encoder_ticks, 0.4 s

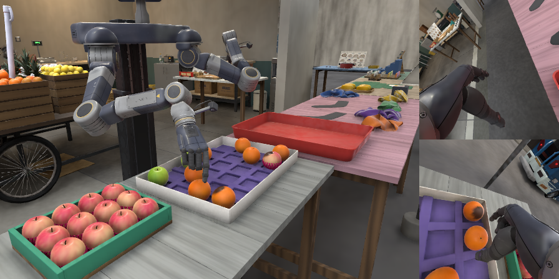R joints 30 58 -66 78 22 -80 53, 628 -189 899, 1 0 -100, 95 -31 1, 54, tips 15 -1 125, 15 93 126, 6 43 74, -10 40 66, -22 39 60. L joints 42 71 55 118 -69 -97 -26, 43 578 1069, 0 0 -100, 50 -87 1, 96, tips 15 12 123, 21 -106 124, 4 -106 125, -13 -107 122, -28 -104 102. Torso joints 573. Base. Camera 1243 -681 1257, -72 62 -31, 66 75 -1
2392,2703,1301,2933,2298,1137,2653,54,15,-1,125,15,93,126,6,43,74,-10,40,66,-22,39,60,2525,2861,2674,3390,1268,946,1757,96,15,12,123,21,-106,124,4,-106,125,-13,-107,122,-28,-104,102,573,0,0,2048

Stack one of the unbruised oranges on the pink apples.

2445,2625,1224,2986,2162,1230,2730,47,15,2,124,15,92,125,6,43,75,-10,40,67,-21,39,60,2525,2861,2673,3390,1267,946,1758,96,15,12,123,21,-106,124,4,-106,125,-13,-107,122,-28,-104,102,573,0,0,2048
